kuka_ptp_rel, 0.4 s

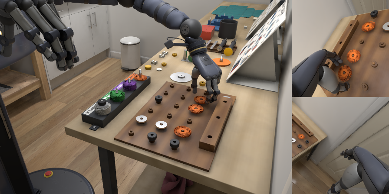R joints 97 70 -61 127 -97 97 -126, 440 -278 331, 0 0 -100, 100 0 0, 96, tips 15 -12 123, 21 106 124, 4 106 125, -13 107 122, -28 104 102. L joints 83 34 -101 64 104 -39 -20, 684 172 40, 0 0 -100, -72 69 0, 58, tips 15 -10 124, 23 -84 126, 6 -83 126, -10 -40 66, -22 -39 60. Torso joints 713. Base. Camera 703 -587 472, -24 83 -51, 96 27 -1

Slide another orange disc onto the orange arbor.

L: PTP_REL {A1 -1.24, A2 -0.46, A3 0.23, A4 -0.77, A5 -0.25, A6 0.76, A7 -0.51}
L: GRIP(45.4)
L: SET_thumb({thumb_x 0.1, thumb_y -3.1, thumb_z 0.0})
L: SET_index({index_x 0.0, index_y 5.3, index_z 0.0})
L: SET_middle({middle_x 0.0, middle_y 5.9, middle_z 0.1})
